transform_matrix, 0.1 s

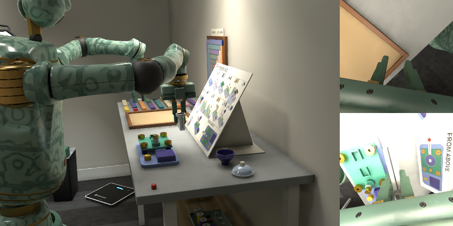R 550 21 112, 1 -1 -100, 100 -3 1, 15. L 443 353 130, 1 0 -100, -89 -46 -1, 34. Base. Camera 324 -1183 414, 15 96 -22, 98 -17 -5
right matrix: 0.029 1.000 0.009 0.550 1.000 -0.029 -0.005 0.021 -0.005 0.009 -1.000 0.112; gripper: 0.015
left matrix: 0.461 -0.887 0.009 0.443 -0.887 -0.461 0.000 0.353 0.004 -0.007 -1.000 0.130; gripper: 0.034
base: 0.000 0.000 0.000

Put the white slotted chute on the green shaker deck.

right matrix: 0.020 1.000 0.003 0.508 1.000 -0.020 -0.012 0.040 -0.012 0.003 -1.000 0.124; gripper: 0.000
left matrix: 0.461 -0.887 0.009 0.442 -0.887 -0.461 0.000 0.353 0.004 -0.008 -1.000 0.130
